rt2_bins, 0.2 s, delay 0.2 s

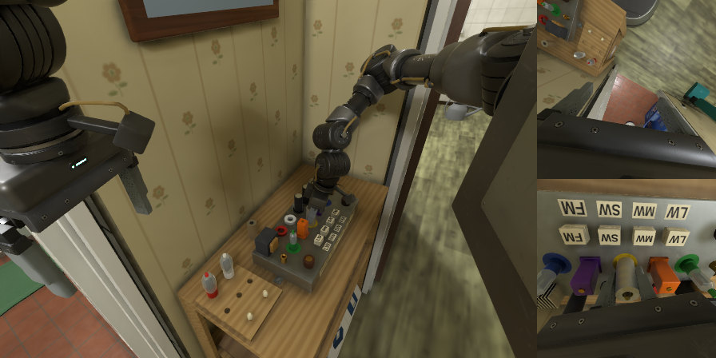R 379 -416 86, 25 -1 -97, 4 100 0, 31. L 556 64 454, 0 0 -100, 0 100 0, 110. Base. Camera 308 203 671, 26 -77 -58, -96 -28 -6

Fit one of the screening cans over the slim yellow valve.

0 127 128 127 128 128 128 254 128 128 128 128 128 128 0 128 128 128
